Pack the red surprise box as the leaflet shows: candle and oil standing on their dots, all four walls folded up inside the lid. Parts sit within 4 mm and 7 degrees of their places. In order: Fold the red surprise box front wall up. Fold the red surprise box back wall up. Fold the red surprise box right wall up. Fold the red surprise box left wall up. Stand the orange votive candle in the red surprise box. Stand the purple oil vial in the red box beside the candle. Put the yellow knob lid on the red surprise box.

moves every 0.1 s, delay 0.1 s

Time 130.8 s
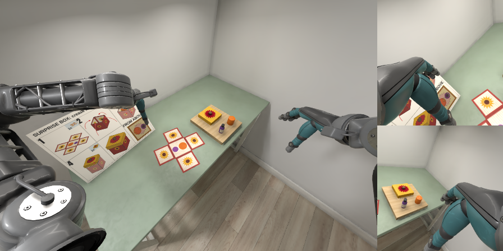C550 R578580312487597519522484596096t515488623i521606624m504606625r487607622e586592208 L452587346506599514536511408096t515512623i521394624m504394625r487393622e369552300 E546550

hold
R500498500 L500498500
R500492500e500492500 L500492500e500492500
R500484500e500484500 L500484500e500483500
R500477500e500477500 L500477500e500477500
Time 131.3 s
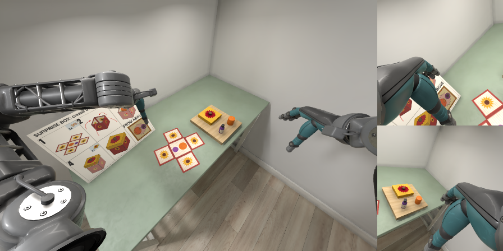C550 R578580312487597519522484596096t515488623i521606624m504606625r487607622e586593208 L452587346506599514536511408096t515512623i521394624m504394625r487393622e369554300 E546550

R500473500e500475501 L500473500e500477501
R500471500e500473502 L500472500e501477501
R500474500e500475501 L500475500e500478501
R500478500e500477500 L500477500e500477500
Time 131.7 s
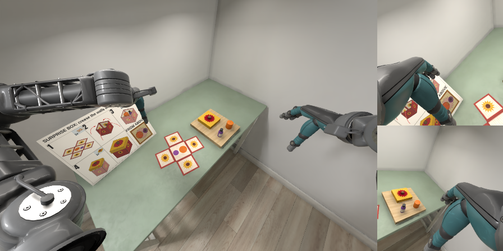C550 R578579312487597519522484596096t515488623i521606624m504606625r487607622e586591208 L452585346506599514537511408096t515512623i521394624m504394625r487393622e369553300 E546550

R500478500e500477500 L500478500e500476500
R500476500e500476500 L500476500e500476500
R500476500e500476500 L500476500e500476500
R500479500e500478499 L500479500e500476500
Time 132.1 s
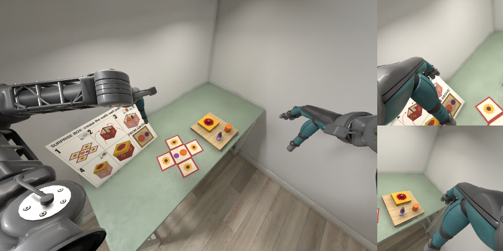C550 R578579312487597519522484596096t515488623i521606624m504606625r487607622e586592208 L452585346506599514536511408096t515512623i521394624m504394625r487393622e369554300 E546550

R500485500e500482498 L500485500e500476499
R500492500 L500492500e500486499
Le500495499
hold
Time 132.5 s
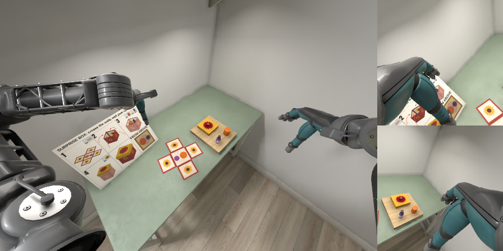C550 R578581312487597519522484596096t515488623i521606624m504606625r487607622e586592208 L452588346506599514536511407096t515512623i521394624m504394625r487393622e369553300 E546550

hold
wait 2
Li499500500m500504500
Li498500500m500524497r500516501
Li496500500m501551480r500543492
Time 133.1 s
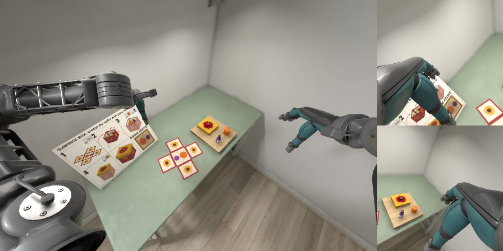C550 R578580312487597519522484596096t515488623i521606624m504606625r487607622e586592208 L452587346506599514536511408096t515512623i521394624m504394625r487393622e369552300 E546550

Li495500500m502556456r502563465
Lm502536456r503549448
Lm501513472r503524456
Lm501503491
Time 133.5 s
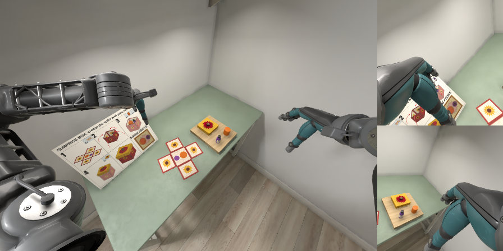C550 R578580312487597519522484596096t515488623i521606624m504606625r487607622e586592208 L452587346506599514536511408073t515512623i516395624m506454587r489456591e369552300 E546550

Lm500501495r500501493
Lr500499496
Ri499500500m500496500
Ri497500500m500476497r500484501
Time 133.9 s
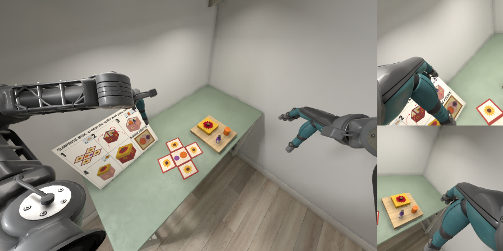C550 R578580312487597519522484596096t515488623i521606624m504606625r487607622e586592208 L452587346506599514536511408071t515512623i515396624m506456575r490461568e369552300 E546550

Ri496500500m501449480r500456492
Ri495500500m502444456r502437465
Rm502464456r503451448
Rm501487472r503477456
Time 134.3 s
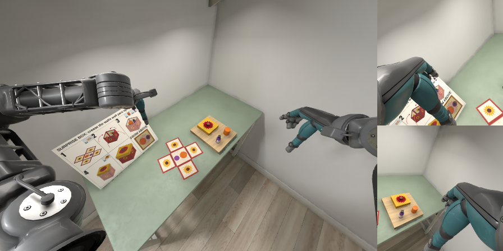C550 R578580312487597519522484596074t515488623i516605624m505549595r488551602e586592208 L452587346506599514536511408071t515512623i515396624m506456575r490459566e369552300 E546550

Rm501497491r501496478
Rm500499495r500499493
Rr500501496
Rr500501497
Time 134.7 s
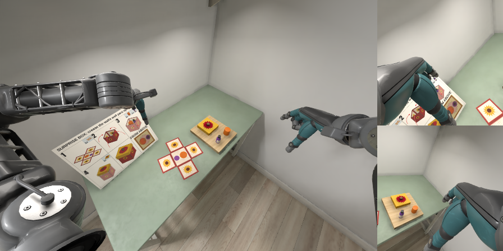C550 R578580312487597519522484596072t515488623i515605624m506543576r490539569e586592208 L452587346506599514536511408071t515512623i515396624m506456575r490459566e369552300 E546550

hold
hold
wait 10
R500507489501495502500t500503501i500494501 L518507501498508501500t500497501i500503501
R501516477502490504500t500512502i500483502 L538515502496517503500t500488501i500512501
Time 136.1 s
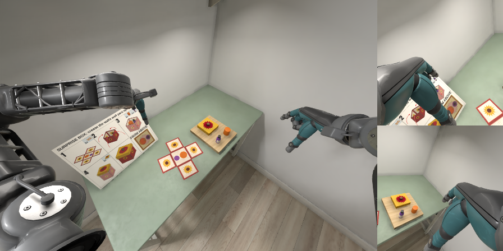C550 R578580312487597519522484596072t515488623i515605624m506544575r490540566e586592208 L452587346506599514536511408071t515512623i515396624m506456575r490459566e369552300 E546550

R502524466503487506500t500511501i500483501 L555522500494524505500t500489501
R501525462505485506500t500513500i500486500 L562524496493526506500t500487501i500511500
R499528460506485505500t500509500i500489500 L565525491492526506500t500489500i500510500
R499529459505486504500t500511500i500487500 L565526487492524506500t500488500i500511500e568563539
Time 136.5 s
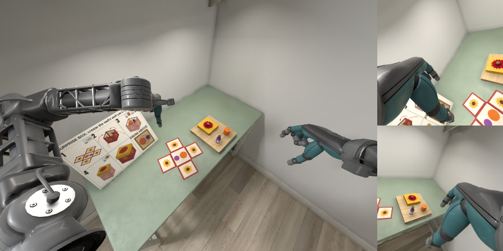C550 R577588300477595521507480598051t515500625i515587625m506544575r490540566e589603196 L471595345502600505508505400053t515500624i515409626m506456575r490459566e383568318 E546550

R497530460505487503500t500513500i500488500 L564527482493522506500t500489500i500511500e568544528
R496530462505487501500t500511500i500489500 L562527477493520506500t500489500i500510500e563524521
R494531462505488500500t500510500i500495500 L560527472492517506500t500490500i500511500e558507517
R493530463505489499500t500509500i500496500 L557526468491515506500t500491500i500506500e556498513
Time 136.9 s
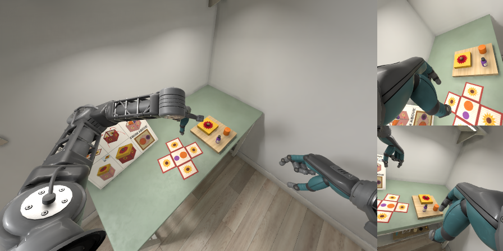C550 R576601282470592523487472595028t515515625i515572625m506544575r490540566e586618174 L500607337492599493474491404030t515485625i515424626m506456575r490459566e416587333 E546550

R492530463504490498500t500503499i500495499m500500499 L554527464490514506500t500501499i500503499e554497509
R492531463504490497500t501517496i502480495m500500497r500500498 L552527461490514506500t501490498i501514497m500500498r500500499e554499505
R491531463504491496500t500504499i500496499m501500500r500500499 L550526459490513505500t500497500i500502500m500500499r499500500e555501500
R490531463504492496500t501518496i502486496m500500499r500500498 L549526456490512505500t501486497i501512497m500500499r500500499e555502496
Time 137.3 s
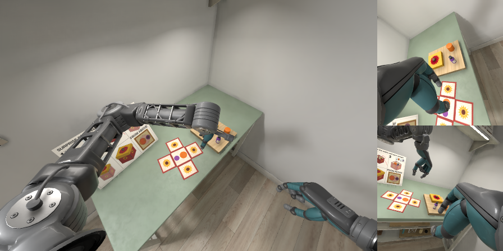C550 R573614267469592526473466590010t516527623i516560623m506543573r490540565e581625156 L522618322480596483457475413017t516478624i516434624m506457574r490459566e439587335 E546550

R489530462504492496500t499495502i498512503m500500502r500500501 L546526454490512505500t499501501i499494501m500500501r500500501e553505492
R490529462504492495500i499510502 L545526452490512505500e553510487
R490529462504492495500 L543525451489513504500e551514482
R489528462504492495500 L542525449489514504500e549515478
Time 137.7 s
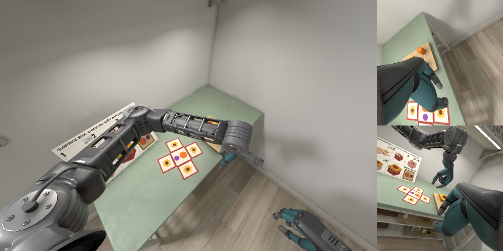C550 R568626252473592528461463584014t515526624i515568625m506543574r490540566e573627137 L540628303469591474445460426016t515475624i516431625m506457574r490459566e461590330 E546550

R489528461505492495500 L539524447489514504500e548515474
R489527462505492496500 L536524447490513504500e545514472
R491523468504493497500 L529520454491511503500e536511474
R493517476503494497500 L521515465493509502500
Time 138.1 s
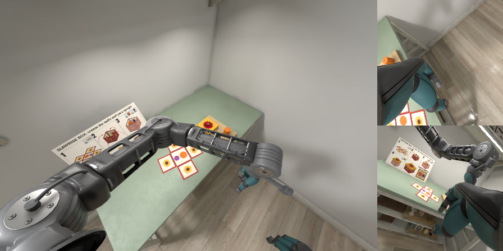C550 R564637236476591532450460577018t515524624i515570625m506543574r490540566e562625122 L556637281457584467436446445018t515476625i515430625m506457574r490459567e479595319 E546550

R497509487 L511508482496505501500
R499504495 L504503493
hold
hold
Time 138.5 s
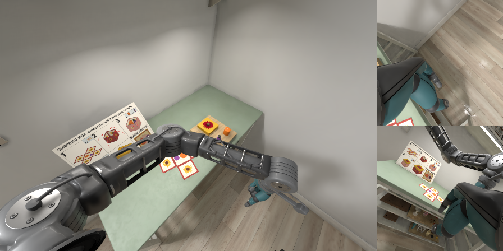C550 R563641232476591533446459574018t515524624i515570625m506543574r490540566e559625118 L560641274453582466434442452018t515476625i515430625m506457574r490459567e482597316 E546550

E498501
E482505
E453512
E418522
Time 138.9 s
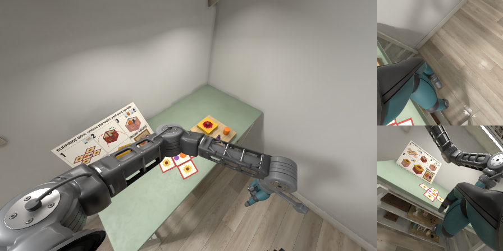C550 R563641232476591533445459573018t515524624i515570625m506543574r490540566e561625119 L559640275454582465434443451018t515476625i515430625m506457574r490459567e481597316 E546550

E388530
E371534
E372534
E390529
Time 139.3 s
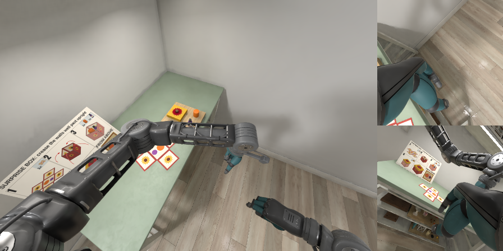C556 R558639258465591521422459547018t515524624i515570625m506543574r490540566e598623152 L538639296471582451458443430018t515476625i515430625m506457574r490459567e451595304 E523556

E423521
hold
hold
hold
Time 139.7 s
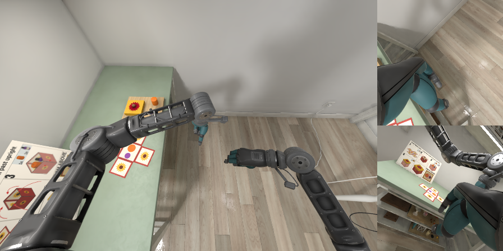C562 R544637280460591507410459514018t515524624i515570625m506543574r490540566e621621198 L511637308491582443487443419018t515476625i515430625m506457574r490459567e427593282 E501562

hold
hold
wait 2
B500500499
B500500495
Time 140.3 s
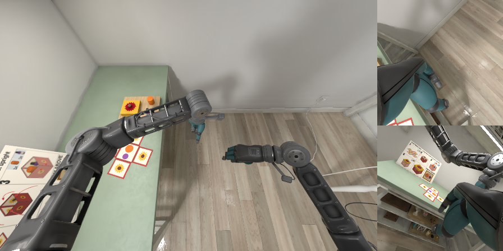C562 R543637281460591506409459512018t515524624i515570625m506543574r490540566e622621200 L510637308493582443489443419018t515476625i515430625m506457574r490459567e426593281 E500562

B501500490
B501500485
B501500480
B501500475
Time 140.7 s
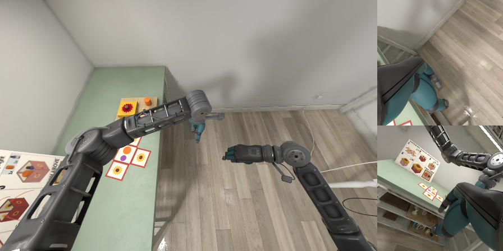C562 R543637281460591506409459512018t515524624i515570625m506543574r490540566e622621201 L510637308493582443489443419018t515476625i515430625m506457574r490459567e426593280 E500562

B502500470
B503500466
B503500461
B504501456
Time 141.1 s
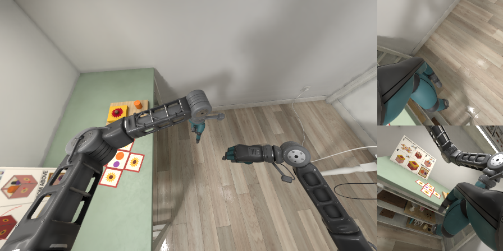C562 R543637281460591506410459512018t515524624i515570625m506543574r490540566e622621202 L510637308493582443489443419018t515476625i515430625m506457574r490459567e425593280 E500562

B504501451
B505501447
B505501443
B506501440
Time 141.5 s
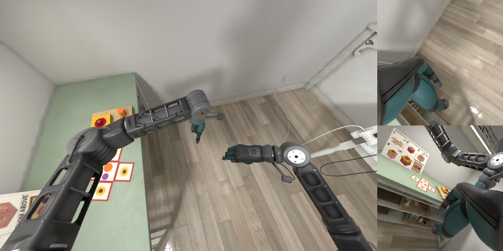C562 R543637281460591506410459512018t515524624i515570625m506543574r490540566e622621202 L510637308493582443489443419018t515476625i515430625m506457574r490459567e424593279 E500562

B506502436
B507503432
B508503428
B509504425
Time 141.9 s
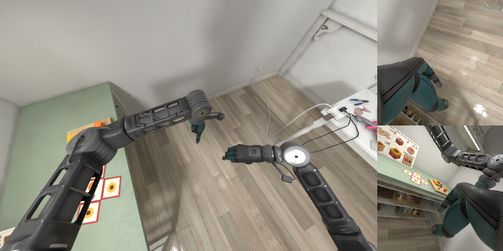C562 R543637281460591506410459512018t515524624i515570625m506543574r490540566e622621203 L510637308493582443489442419018t515476625i515430625m506457574r490459567e424593279 E500562

B509505422
B509506420
B509506417
B510507415
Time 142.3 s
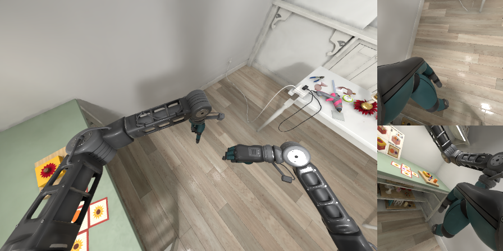C562 R543637281460591506410459512018t515524624i515570625m506543574r490540566e622621200 L510637308493582443489442419018t515476625i515430625m506457574r490459567e426593281 E500562

B510508413
B510510412
B509511410
B509512409
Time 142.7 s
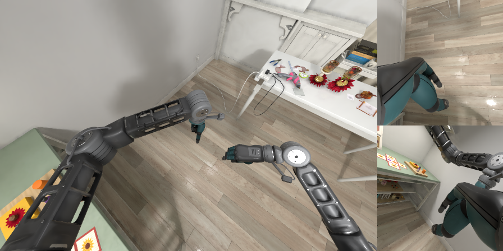C562 R543637281460591506410459512018t515524624i515570625m506543574r490540566e622621204 L510637308493582443489442419018t515476625i515430625m506457574r490459567e424593278 E500562

B509512408
B508513407
B507514406
B506514407
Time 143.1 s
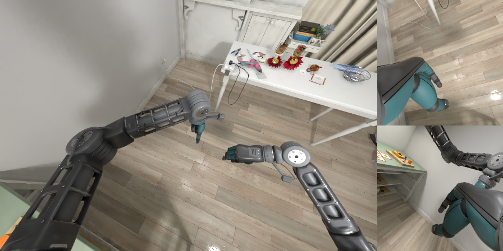C562 R543637281460591506410459512018t515524624i515570625m506543574r490540566e622621204 L510637308493582443489442419018t515476625i515430625m506457574r490459567e424593278 E500562

B505514407
B504514408
B503515408
B502515410
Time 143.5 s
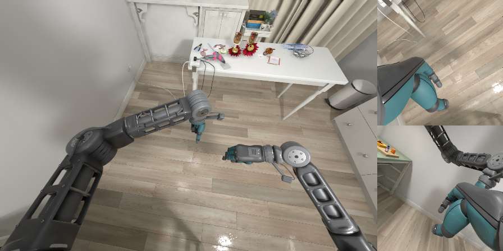C562 R543637281460591506410459512018t515524624i515570625m506543574r490540566e622621204 L510637308493582443489442419018t515476625i515430625m506457574r490459567e424593278 E500562

B501514411
B501513413
R500500500 B500512415
B498512417
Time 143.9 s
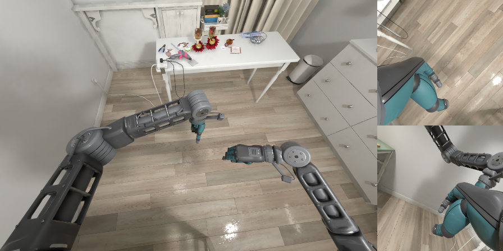C562 R543637281460591506410459512018t515524624i515570625m506543574r490540566e622621204 L510637308493582443489442419018t515476625i515430625m506457574r490459567e424593279 E500562

B498511419
B498510421
B497509425
B497508428
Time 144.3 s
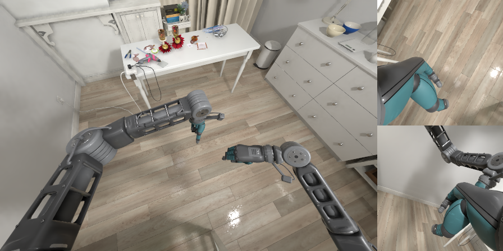C562 R543637281460591506410459512018t515524624i515570625m506543574r490540566e622621204 L510637308492582443489443419018t515476625i515430625m506457574r490459567e424593279 E500562

B497508431
L499500501 B497507435
B497506439
B497504443
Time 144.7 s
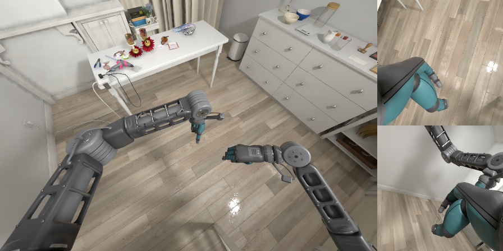C562 R543637281460591506410459512018t515524624i515570625m506543574r490540566e622621203 L510637308493582443489442419018t515476625i515430625m506457574r490459567e425593279 E500562

B497504446
B498504450
B498503455
B498502460
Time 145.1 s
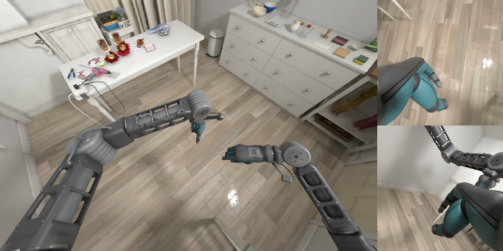C562 R543637281460591506410459512018t515524624i515570625m506543574r490540566e622621202 L510637308493582443489442419018t515476625i515430625m506457574r490459567e425593280 E500562

B498502465
B498502469
B499501474
B499501479
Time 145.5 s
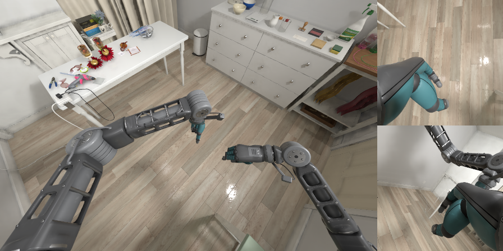C562 R543637281460591506410459512018t515524624i515570625m506543574r490540566e622621202 L510637308493582443489443419018t515476625i515430625m506457574r490459567e425593280 E500562

B499500485
B499500490
B500500494
B500501497
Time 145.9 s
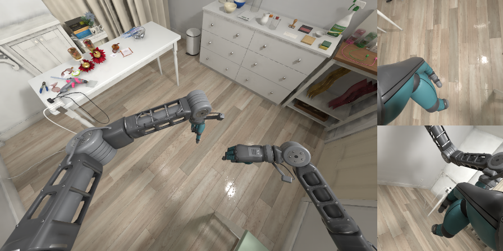C562 R543637281460591506409459512018t515524624i515570625m506543574r490540566e622621200 L510637308493582443489443419018t515476625i515430625m506457574r490459567e426593281 E500562

B500501495
B500500491
B499500485
B499501480
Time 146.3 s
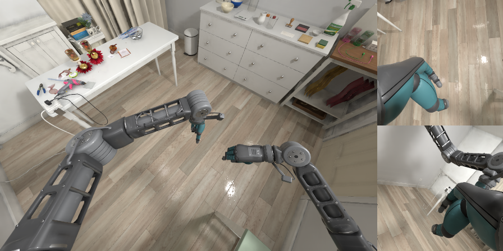C562 R542637281460591506410459512018t515524624i515570625m506543574r490540566e622621201 L510637308493582443489443419018t515476625i515430625m506457574r490459567e426593280 E500562

B499501475
B498501470
B498502465
B498502460
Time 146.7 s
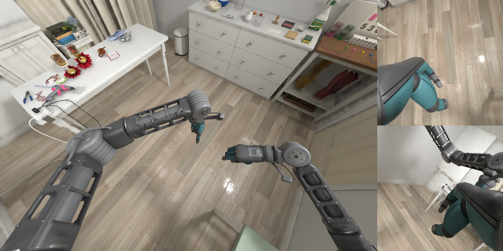C562 R543637281460591506409459512018t515524624i515570625m506543574r490540566e622621202 L510637308493582443489443419018t515476625i515430625m506457574r490459567e425593280 E500562

B497502456
B496502451
B496503447
B495503443
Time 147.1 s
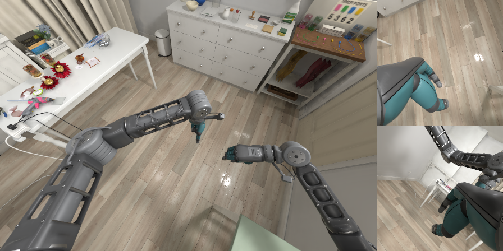C562 R543637281460591506410459512018t515524624i515570625m506543574r490540566e622621200 L510637308493582443489442419018t515476625i515430625m506457574r490459567e426593281 E500562

B494503439
B494503435
B493503431
B492503428
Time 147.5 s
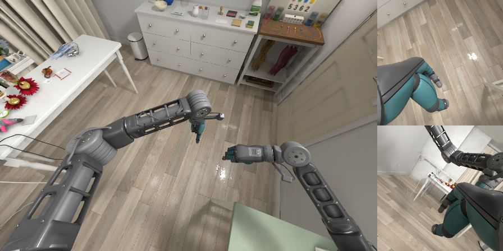C562 R543637281460591506410459512018t515524624i515570625m506543574r490540566e622621200 L510637308493582443489442419018t515476625i515430625m506457574r490459567e426593281 E500562

B491503425
B490502422
B489502419
B488502417
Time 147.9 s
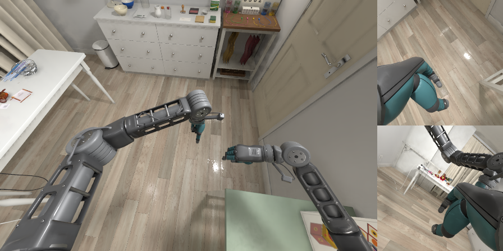C562 R543637281460591506410459512018t515524624i515570625m506543574r490540566e622621204 L510637308493582443489442419018t515476625i515430625m506457574r490459567e424593279 E500562

B487501415
B486500413
B486499411
B486498409
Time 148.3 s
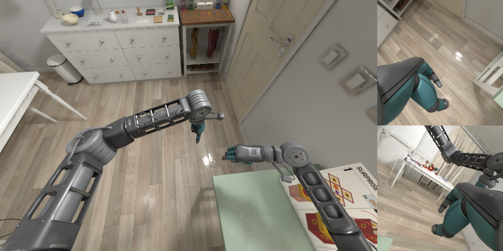C562 R543637281460591506410459512018t515524624i515570625m506543574r490540566e622621205 L510637308493582443489442419018t515476625i515430625m506457574r490459567e423593279 E500562

B485498408
B485497408
B485495408
B485494407
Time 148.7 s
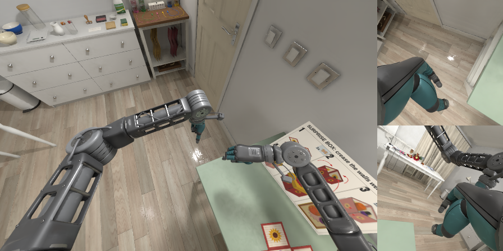C562 R542637281460591506410459512018t515524624i515570625m506543574r490540566e621621205 L510637308492582443489442419018t515476625i515430625m506457574r490459567e423593279 E500562

B485493407
B486493407
B487492408
B488491409
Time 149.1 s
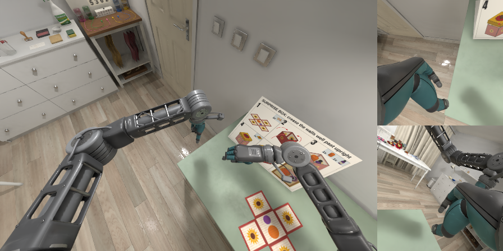C562 R543637281460591506410459512018t515524624i515570625m506543574r490540566e621621205 L510637308493582443489442419018t515476625i515430625m506457574r490459567e423593279 E500562

B489490410
B490491412
B491490413
B492490415
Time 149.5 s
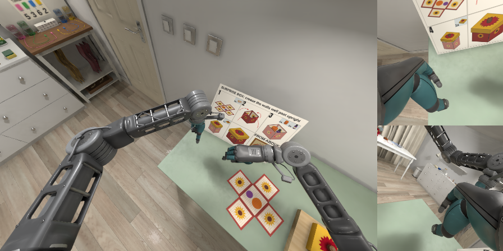C562 R543637281460591506410459512018t515524624i515570625m506543574r490540566e622621200 L510637308492582443489442419018t515476625i515430625m506457574r490459567e426593281 E500562

B493490417
B494491420
B495491423
B496491426
